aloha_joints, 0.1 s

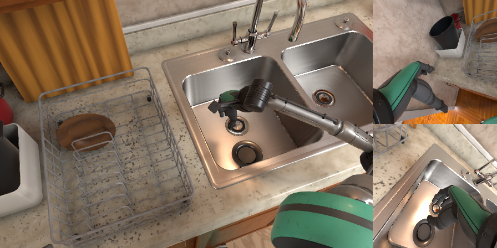R joints -47 53 58 129 52 -82 53, 312 -489 180, -7 14 -99, 67 -73 -15, 38, tips 15 20 124, 21 73 125, 4 73 125, -13 73 122, -28 76 109. L joints 121 42 -77 113 83 -98 70, 443 103 452, 0 0 -100, -100 0 0, 96, tips 15 12 123, 21 -106 124, 4 -106 125, -13 -107 122, -28 -104 102. Torso joints 239. Camera 220 -18 914, 23 -47 -85, -90 -43 -1
[2.113, 0.733, -1.340, 1.979, 1.443, -1.718, 1.214, 1.00, 0.015, 0.012, 0.123, 0.021, -0.106, 0.124, 0.004, -0.106, 0.125, -0.013, -0.107, 0.122, -0.028, -0.104, 0.102, -0.825, 0.919, 1.018, 2.249, 0.904, -1.437, 0.931, 0.39, 0.015, 0.020, 0.124, 0.021, 0.073, 0.125, 0.004, 0.073, 0.125, -0.013, 0.073, 0.122, -0.028, 0.076, 0.109, 0.239]

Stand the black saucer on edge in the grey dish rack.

[2.111, 0.734, -1.341, 1.980, 1.442, -1.717, 1.215, 1.00, 0.015, 0.012, 0.123, 0.021, -0.106, 0.124, 0.004, -0.106, 0.125, -0.013, -0.107, 0.122, -0.028, -0.104, 0.102, -0.818, 0.797, 0.952, 2.215, 0.846, -1.388, 0.838, 0.39, 0.015, 0.020, 0.124, 0.021, 0.073, 0.125, 0.004, 0.073, 0.125, -0.013, 0.073, 0.122, -0.028, 0.075, 0.109, 0.240]
